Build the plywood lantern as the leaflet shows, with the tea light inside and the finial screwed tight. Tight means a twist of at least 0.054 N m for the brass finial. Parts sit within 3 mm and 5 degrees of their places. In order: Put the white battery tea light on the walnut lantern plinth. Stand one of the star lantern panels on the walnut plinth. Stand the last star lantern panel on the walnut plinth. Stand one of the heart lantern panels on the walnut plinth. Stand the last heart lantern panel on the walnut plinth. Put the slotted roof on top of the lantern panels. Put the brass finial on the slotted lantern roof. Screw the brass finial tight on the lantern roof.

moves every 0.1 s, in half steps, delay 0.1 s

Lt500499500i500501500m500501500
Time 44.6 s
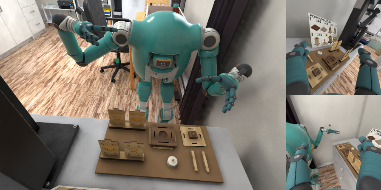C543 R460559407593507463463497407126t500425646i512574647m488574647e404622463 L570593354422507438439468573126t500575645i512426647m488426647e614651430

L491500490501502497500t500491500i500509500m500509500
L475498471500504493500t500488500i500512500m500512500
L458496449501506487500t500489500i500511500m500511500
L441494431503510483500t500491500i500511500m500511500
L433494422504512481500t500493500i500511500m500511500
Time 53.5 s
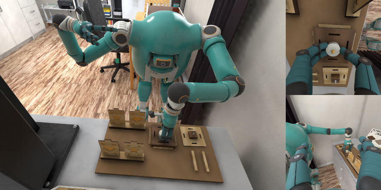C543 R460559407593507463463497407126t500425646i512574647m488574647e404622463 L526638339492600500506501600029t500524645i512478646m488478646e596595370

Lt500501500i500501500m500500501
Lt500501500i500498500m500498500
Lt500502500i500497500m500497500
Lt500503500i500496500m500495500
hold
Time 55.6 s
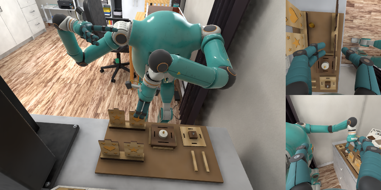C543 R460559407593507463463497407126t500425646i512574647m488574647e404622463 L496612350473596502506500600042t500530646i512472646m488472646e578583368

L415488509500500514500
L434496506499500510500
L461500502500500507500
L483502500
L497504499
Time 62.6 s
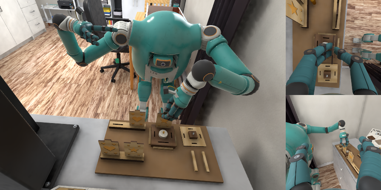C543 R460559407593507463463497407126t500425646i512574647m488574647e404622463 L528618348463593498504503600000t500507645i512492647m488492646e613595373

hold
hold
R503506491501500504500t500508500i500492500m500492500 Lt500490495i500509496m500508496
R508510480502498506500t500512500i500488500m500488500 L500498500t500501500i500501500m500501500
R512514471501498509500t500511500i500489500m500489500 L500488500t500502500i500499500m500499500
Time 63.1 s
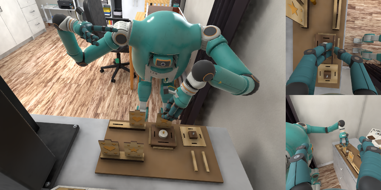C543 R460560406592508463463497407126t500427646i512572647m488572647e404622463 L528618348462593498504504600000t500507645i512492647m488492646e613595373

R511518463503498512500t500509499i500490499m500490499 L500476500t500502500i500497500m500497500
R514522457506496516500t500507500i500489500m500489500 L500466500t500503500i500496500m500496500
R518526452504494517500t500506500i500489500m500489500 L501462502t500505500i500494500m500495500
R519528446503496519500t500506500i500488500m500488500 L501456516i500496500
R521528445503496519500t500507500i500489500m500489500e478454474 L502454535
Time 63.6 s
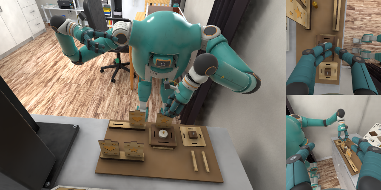C543 R464565396592520467467496406094t500442646i512554647m488554647e400616456 L528612348462593498504504600007t500512646i512488647m488488647e612591372

R519528446505496518500t500507500i500489500m500489500 L504478563
R519528446505496518500t500508500i500488500m500488500 L505508586
R521528445503496519500t500508500i500488500m500488500 L507526596
R521528445503498519500t500509500i500488500m500488500 L507530596
R521528445505498518500t500509500i500488500m500488500 L507530596
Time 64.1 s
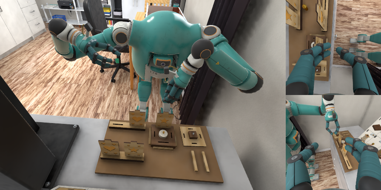C543 R470574380588538473473494404067t500452646i512537647m488537647e395603447 L529609366462593497503505600012t500515646i512486647m488486647e615592373

R521528445505496518500t500509500i500488500m500488500 L507530596
R521528445503496519500t500512500i500487500m500487500 L506528592
R522528447503496519500t500512500i500488500m500488500e500436454 L505526583
R521528445505496518500t500512500i500494500m500494500 L504520563
R521528445505496518500t500513500i500495500m500495500 L504512541
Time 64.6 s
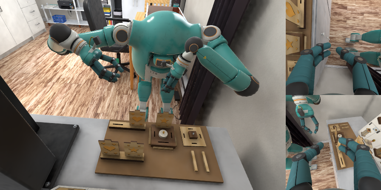C543 R476582365581554478478494403035t500468646i512519647m488519647e394586434 L530617392462593497503505600012t500515646i512486647m488486647e615598374

R521530445503496519500t500513500 L502506521
R523530444503496519500t500504499i500495499m500495499 L499502510503500501500
R524528446503496519500t500510496i500490497m500490497
R524528446503496519500t500503500i500500499m500500499 L500500500
R521528445503496519500i500502500m500502500
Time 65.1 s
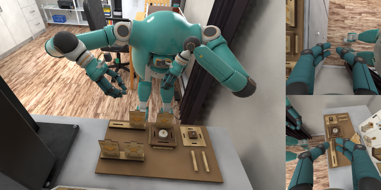C543 R481590350571569484483494402013t500482645i512512646m488512646e401582415 L530618398462593498503503600012t500515646i512486647m488486647e613599374

R521528445506496520500
R523528444505496521500
R524526443503494519500
R523526444503494519500
R523524444503496519500
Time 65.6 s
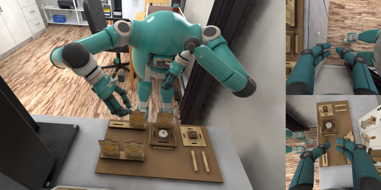C543 R487598335558581491489497401012t500484646i512514646m488514646e415582396 L530618398462593498503503600012t500515646i512486647m488486647e613599374

R523524444503496519500
R522522447502496518500
R519518453501498516500
R515516458503498515500
R514514464501498512500
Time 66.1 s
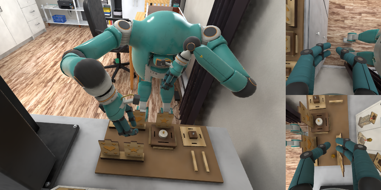C543 R492605320544590496493499400012t500484646i512514646m488514646e432579382 L530618398462593498503503600012t500515646i512486647m488486647e613599374

R513510472501498509500
R506508484
R501504494
hold
R500504500
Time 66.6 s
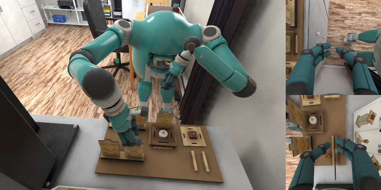C543 R495608314538593499495500400012t500484646i512514646m488514646e440577378 L530618398462593498503503600012t500515646i512486647m488486647e613599374

hold
hold
hold
R492518498
R485540496500502500500
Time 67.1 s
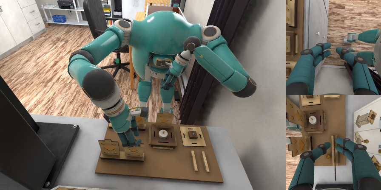C543 R495608314538593498495500400012t500484646i512514646m488514646e440577378 L530618398462593498503503600012t500515646i512486647m488486647e613599374

R488550496
R496546498
R500528500
hold
hold
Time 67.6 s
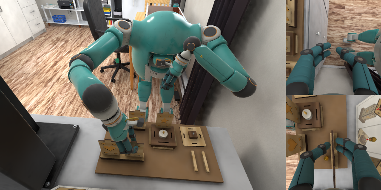C543 R492619314538593498494500400012t500484646i512514646m488514646e438582379 L530618398462593498503503600012t500515646i512486647m488486647e613599374

hold
Rt500506500i500496501m500496501
hold
Rt500506499i500496500m500496500
Rt500506500i500494500m500494500
Rt500505500i500494500m500494500
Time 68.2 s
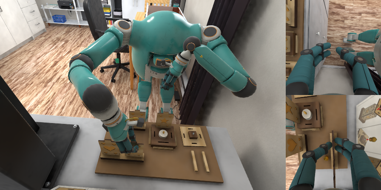C543 R492619314538593498494500400004t500490646i512511647m488510647e438582379 L530618398462593498503503600012t500515646i512486647m488486647e613599374

Rt500501500i500499500m500499500
Rt500508496i500494497m500494497
Rt500516491i500488494m500488494
Rt500521487i500484491m500484491
Rt500520488
Rt500520489i500483492m500483492
hold
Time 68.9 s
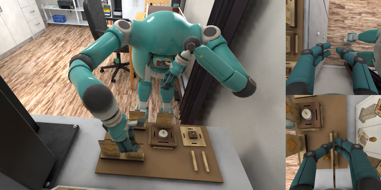C543 R492619313538593498494500400000t500493645i512508646m488508646e438582379 L530618398462593498503503600012t500515646i512486647m488486647e613599374

hold
R500482500
R504466502
R529462514
R559470530497500499500
R579480538496502501500
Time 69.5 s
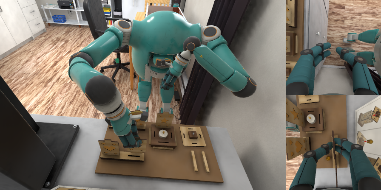C543 R497612316538593497494500400000t500493645i512508646m488508646e439580379 L530618398462593498503503600012t500515646i512486647m488486647e613599374

R587492543
R588498545497502499500
R584500542
R566502533
R542506520499500498500
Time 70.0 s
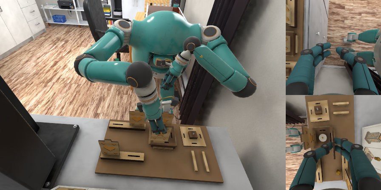C543 R520610327537593494492497400000t500493645i512508646m488508646e444581377 L530618398462593498503503600012t500515646i512486647m488486647e613599374

R518510509
R505510504500500500500
R500506500
R500504500
R500504500
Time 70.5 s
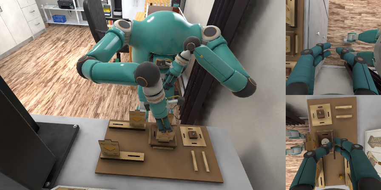C543 R524612329537593494492496400000t500493645i512508646m488508646e446582376 L530618398462593498503503600012t500515646i512486647m488486647e613599374

hold
hold
hold
R500500500497502499500
R500500500496502501500
R499500498
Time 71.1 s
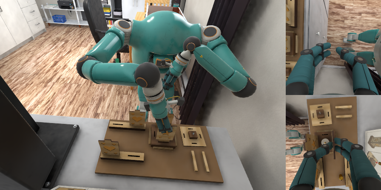C543 R524613329538592493491496400000t500493645i512508646m488508646e446583376 L530618398462593498503503600012t500515646i512486647m488486647e613599374

R499502498
R500502500
R501502502
hold
R500502500
hold
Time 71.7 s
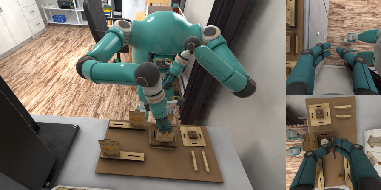C543 R524613329537592492491494401000t500493645i512508646m488508646e446583376 L530618398462593498503503600012t500515646i512486647m488486647e613599374

hold
R500504500
R500508500
R500508500
R500506500
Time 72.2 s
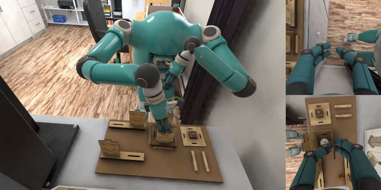C543 R523614329537592492491495401000t500493645i512508646m488508646e446583376 L530618398462593498503503600012t500515646i512486647m488486647e613599374

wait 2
R500500500
hold
R500502500
R500510500
R500518500
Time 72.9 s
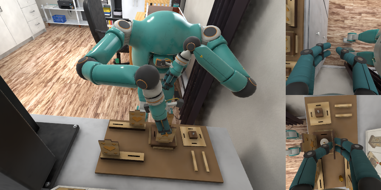C543 R523616329537592492491494401000t500493645i512508646m488508646e445584377 L530618398462593498503503600012t500515646i512486647m488486647e613599374

R500514500
R500506500
R500502500
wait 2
Rt500510495i500491496m500491496
Rt500499500i500499500m500499500
R500500500t500498500i500501500m500501500
